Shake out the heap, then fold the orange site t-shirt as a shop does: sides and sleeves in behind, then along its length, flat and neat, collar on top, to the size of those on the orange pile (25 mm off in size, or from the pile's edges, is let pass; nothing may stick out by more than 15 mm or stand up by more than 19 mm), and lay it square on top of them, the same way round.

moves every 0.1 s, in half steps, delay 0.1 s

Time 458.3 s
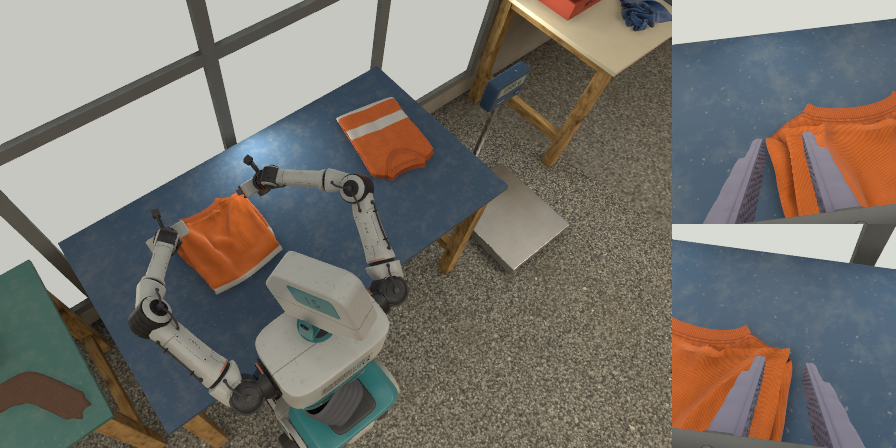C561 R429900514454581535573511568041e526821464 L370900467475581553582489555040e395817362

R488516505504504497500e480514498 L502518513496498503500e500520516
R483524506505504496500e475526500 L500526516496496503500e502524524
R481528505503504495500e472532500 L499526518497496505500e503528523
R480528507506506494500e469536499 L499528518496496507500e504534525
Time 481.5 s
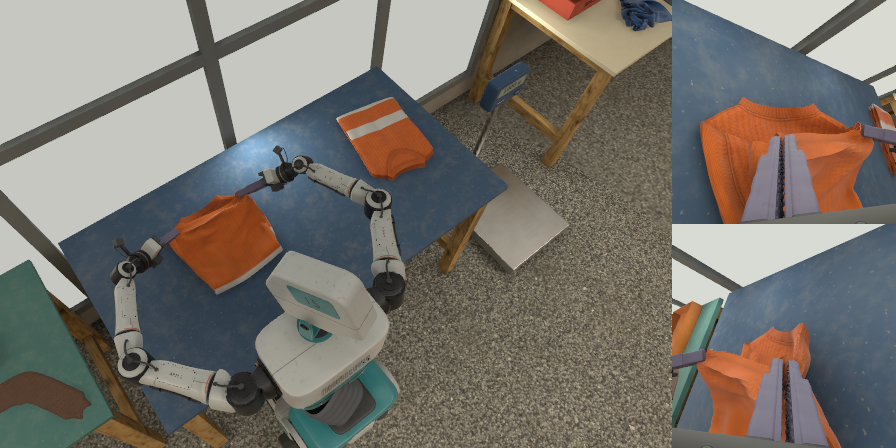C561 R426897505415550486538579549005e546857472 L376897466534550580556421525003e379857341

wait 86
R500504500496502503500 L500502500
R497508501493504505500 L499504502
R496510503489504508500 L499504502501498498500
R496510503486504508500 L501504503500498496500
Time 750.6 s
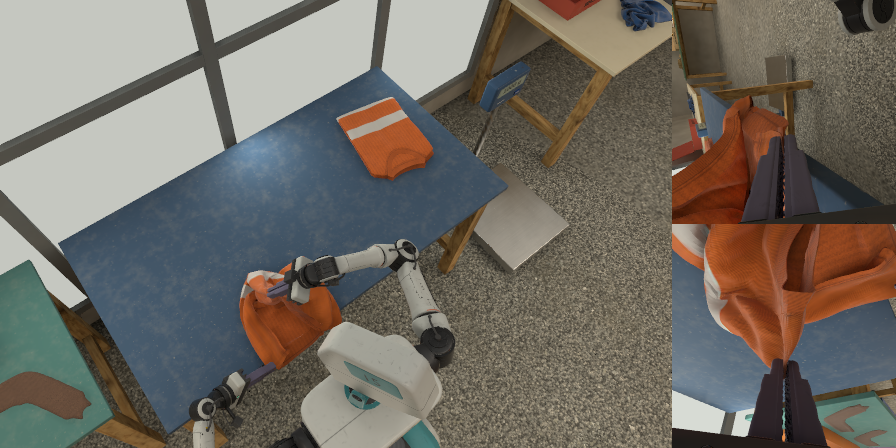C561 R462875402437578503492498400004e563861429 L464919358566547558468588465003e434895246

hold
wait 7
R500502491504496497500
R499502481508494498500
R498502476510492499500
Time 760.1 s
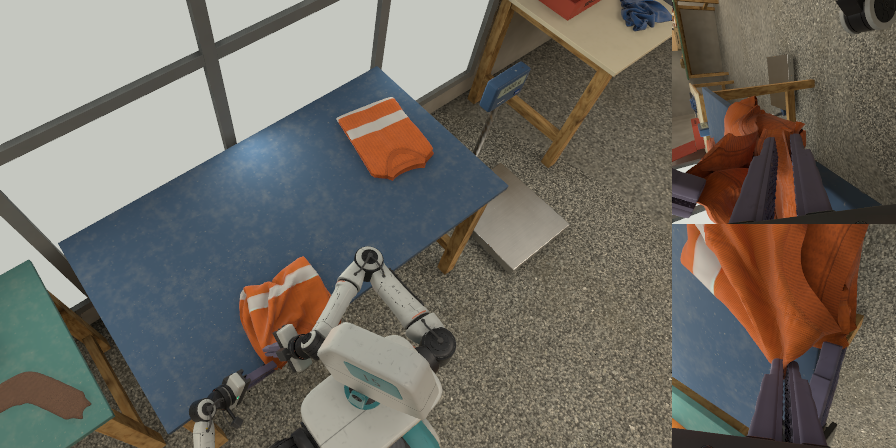C561 R460897364444581517548548426003e535852417 L464919358567547558468588466028e434895246

L498500499500500500510
hold
R499502497502498501500 L497500501500500500508
hold
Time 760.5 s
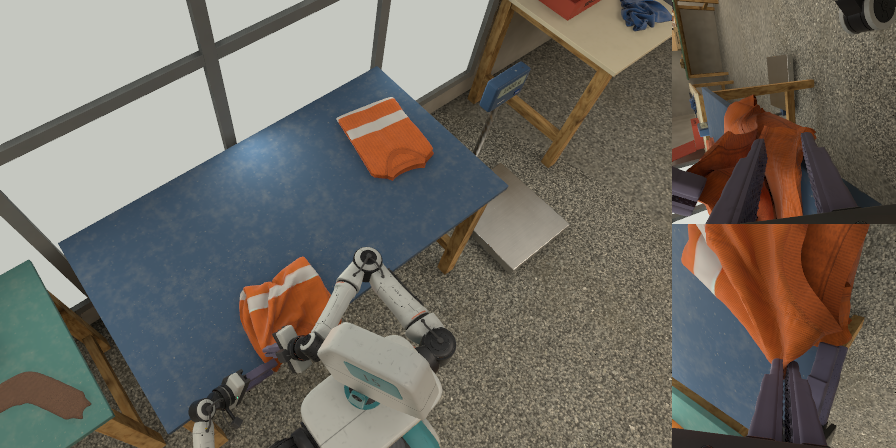C561 R460897364444581518548549427003e534851417 L464919358567547558468588466046e434895246

R499502497503498499500 L497500498500500500505
R500504496 L491500492
R500506496504500500500 L485500487500500500504
R500508496506500501500 L479498481
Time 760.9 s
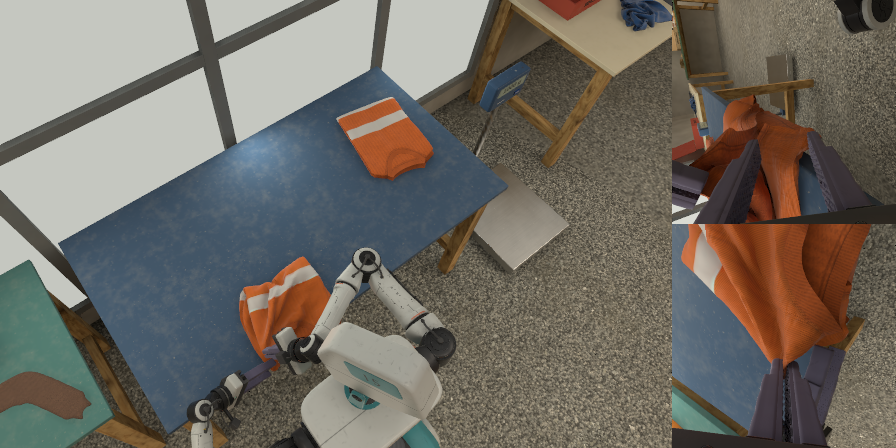C561 R460898363444581519548551429003e533851416 L462919357567547558468588465055e434894245

R500508496504498500500 L473498478500500500504
R501510494504498500500 L472498477
R499512493504498500500 L473498475500502500506
R499514493504498500500 L476496477
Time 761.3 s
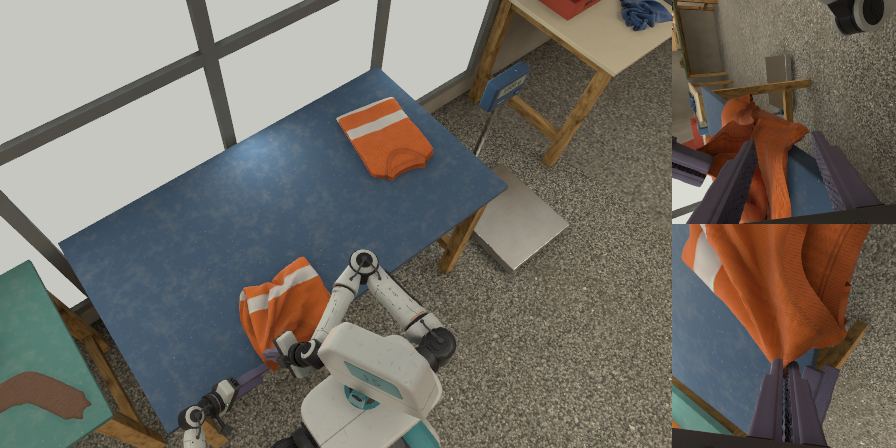C561 R460900361443580522549554431003e531851414 L456918352567546558468588466065e434892241

R501516494504498500500e492490493 L478496478500500500506
R500518491506500501500 L477496480
R500520491507500499500 L478496478500500500505
R500524491505500498500 L479496481
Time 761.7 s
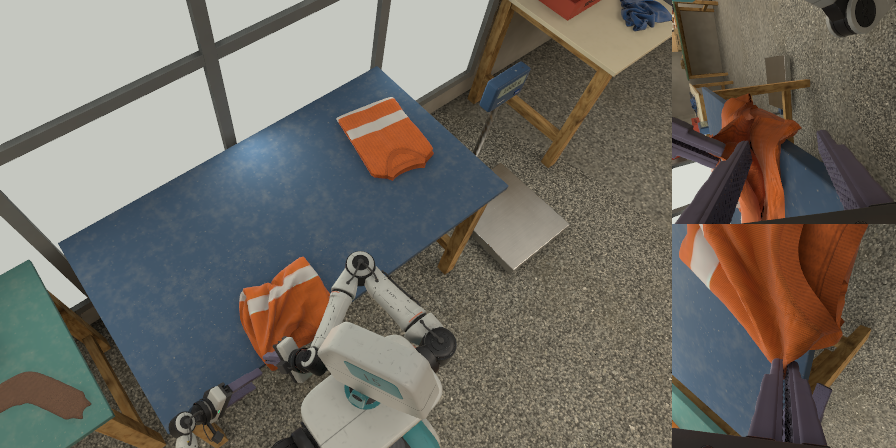C561 R460904360443579525549557434003e529850412 L451918347567546558468589466076e435889239

R500522491504498500500 L482494483500500500504
R502520492504498500500 L488496489
R502518492504500500500e488494489 L491498492
R501518494504500500500e485484485 L494498494
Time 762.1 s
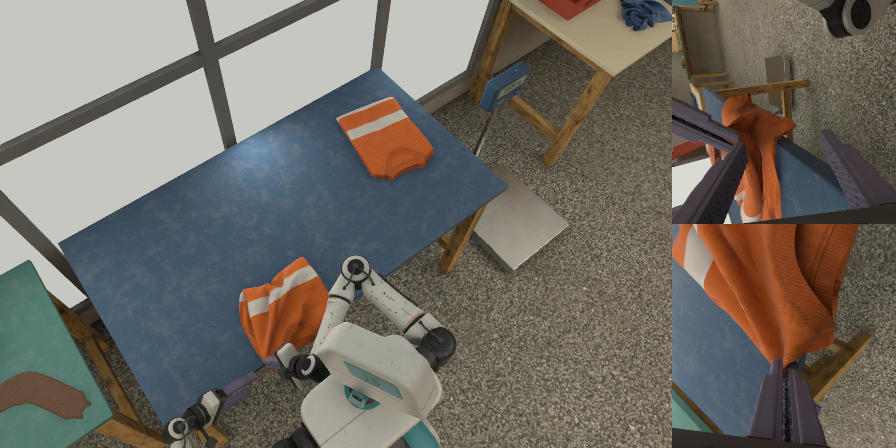C561 R461909358443578527549559436003e526851409 L447917344567546558468589466080e435888237

R503516495e489484487 L496500495
R502514497502500501500 L497500498
R502514497502500501500
R502514497 L498498499
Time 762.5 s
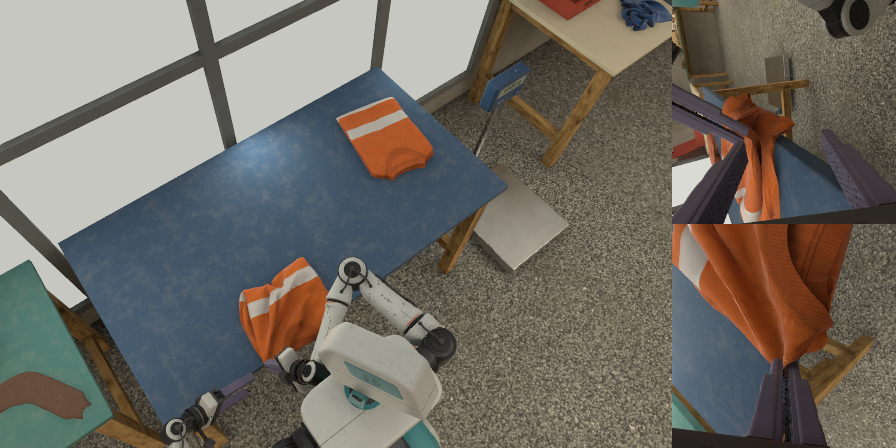C561 R461912357443577529549560437003e524849408 L447917344567546558468589466080e435888237

R501510498502502501500
R501510498
R501508498503500499500
R501504498
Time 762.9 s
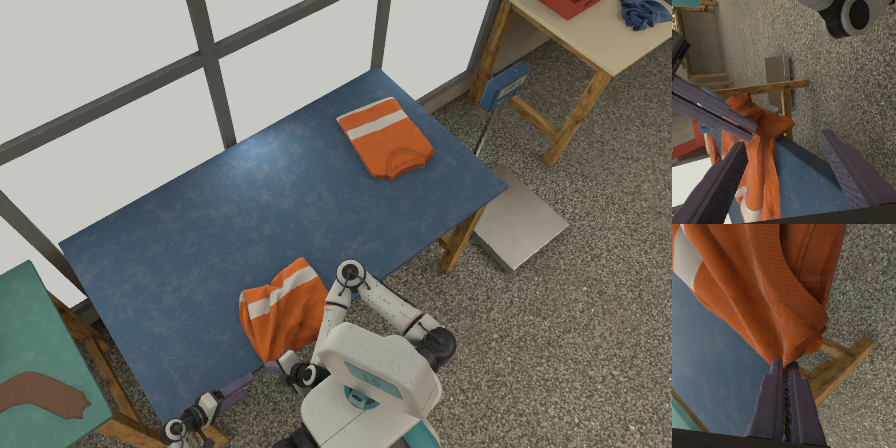C561 R461915357443576531548561438003e523850406 L446916343567546558468589466080e435888237

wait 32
R500500500500500500509
hold
R500500500500500500510
R500500500500500500504
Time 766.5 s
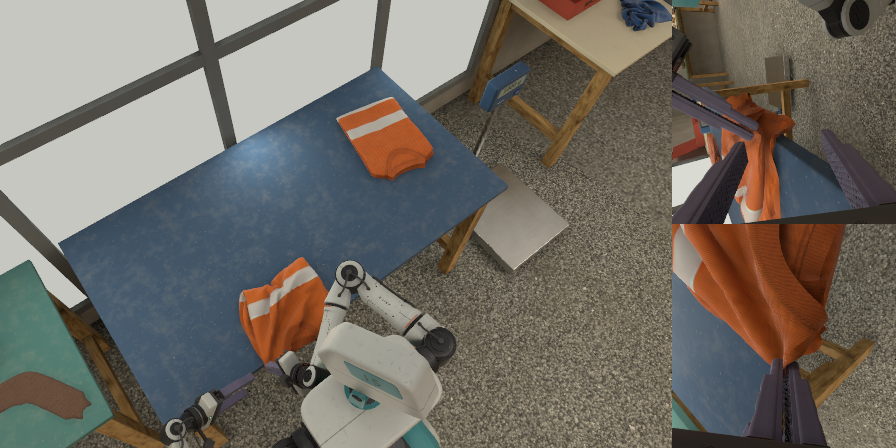C561 R461915357443576531549561438013e523850406 L446916343567546558468589466080e435888237

R498500499500500500496
hold
R500500500500500500496
R500500500500500500505
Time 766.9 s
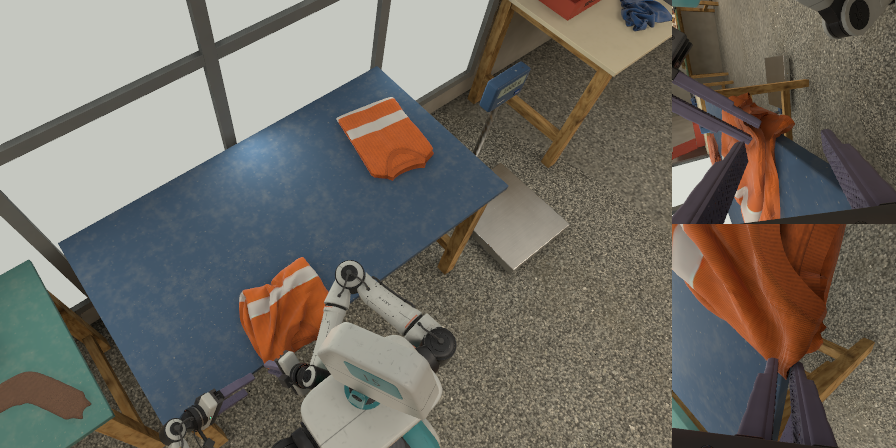C561 R461915356443576531549561438009e523850406 L446916343567546558468589466080e435888237

hold
R500500500500500500490
hold
R500500500500500500506
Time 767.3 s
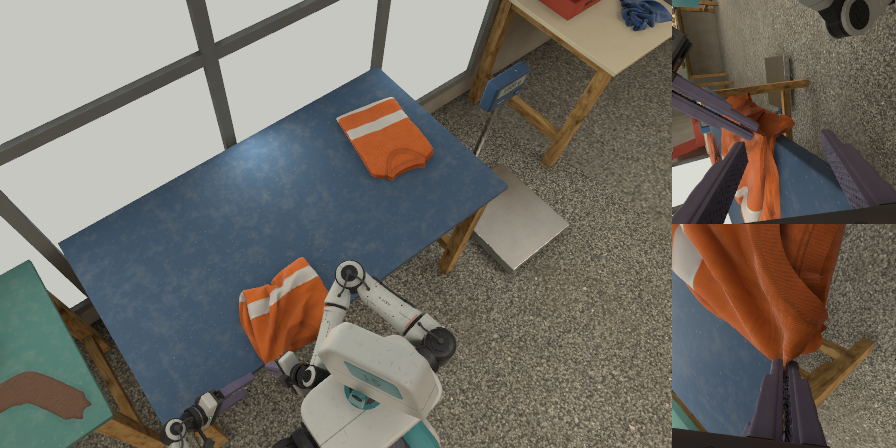C561 R461915356443576531549561438003e523850406 L446916343567546558468589466080e435888237

hold
hold
hold
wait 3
R500500500500500500504
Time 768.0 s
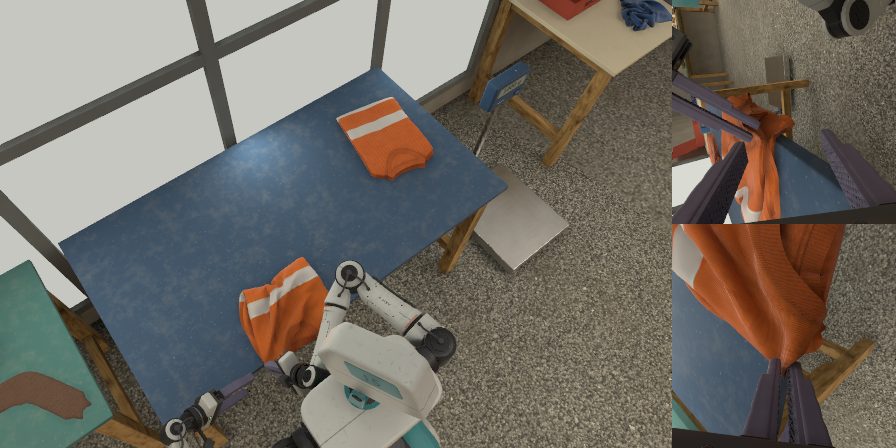C561 R461915356443576531549561438009e523850406 L446916343567546558468589466080e435888237

hold
R500500500500500500503
hold
R500500500500500500504
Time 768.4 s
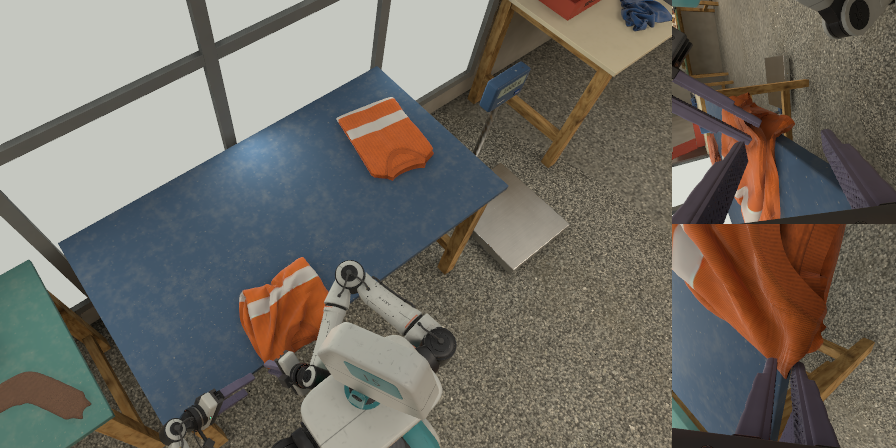C561 R461915356443576531549561438016e523850406 L446916343567546558468589466080e435888237

hold
R499500502500500500505
hold
R502500501502500501504
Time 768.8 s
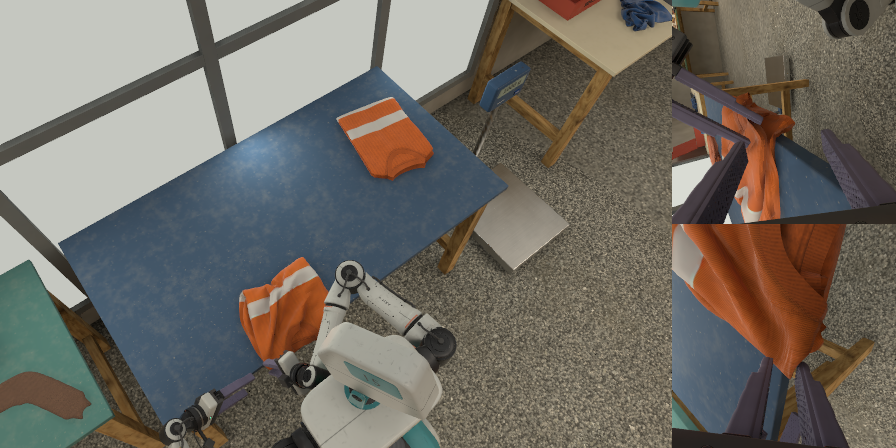C561 R461915357443576531549561438025e523850406 L446916343567546558468589466080e435888237

hold
R500498500498500499500
R498498499496500500500
R500496500496500500504
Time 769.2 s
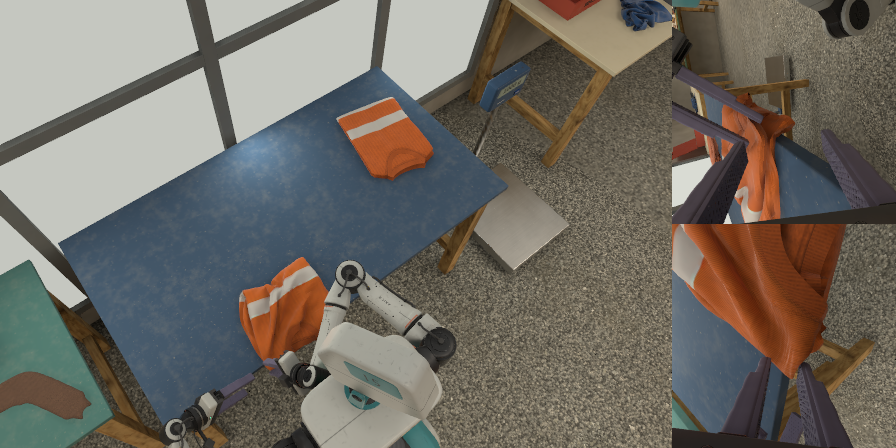C561 R461914357443576530548561437029e523850407 L446916343567546558468589466080e435888237

R501492498494500499500
R501486498492500498500
R503484499492500498500
R502480501494500499504
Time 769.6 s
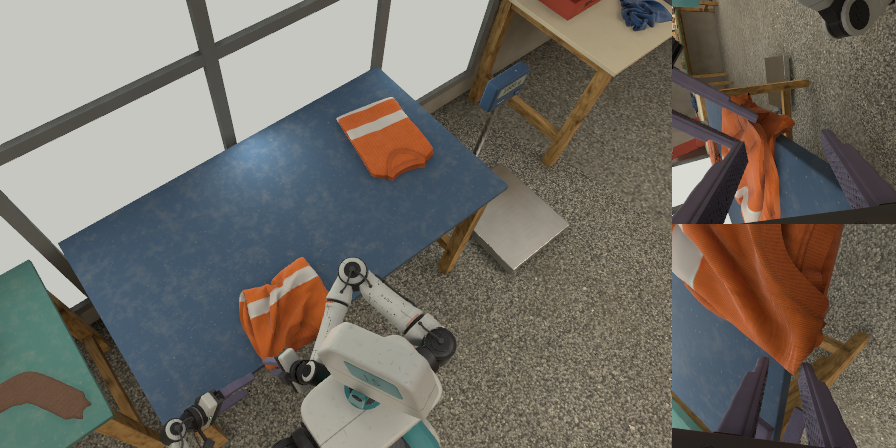C561 R461912356444579526549557434033e525849409 L446916343567546558468589466080e435888237

R502478501494500499500
R503478499492500498500
R503476499492500498500
R503478502492500498504
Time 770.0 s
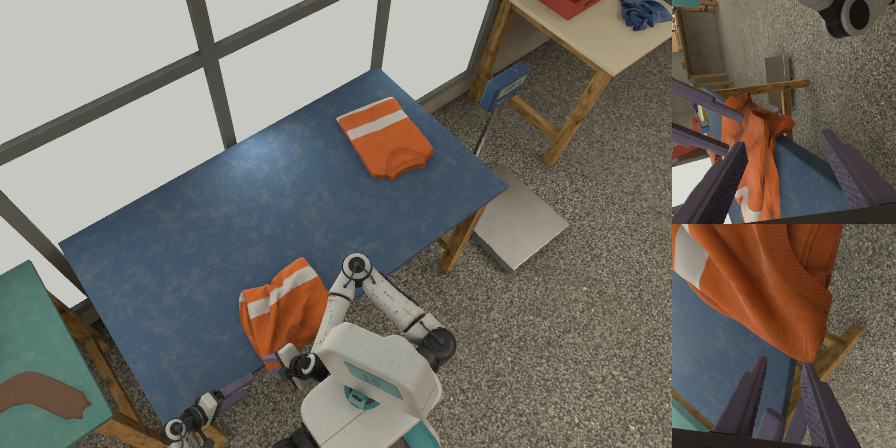C561 R462907356445581522550553431037e528847411 L446916343567546558468589466080e435888237

R503480502490502497500
R503482502488504498500
R504482505484508500500
R507482508481512501505
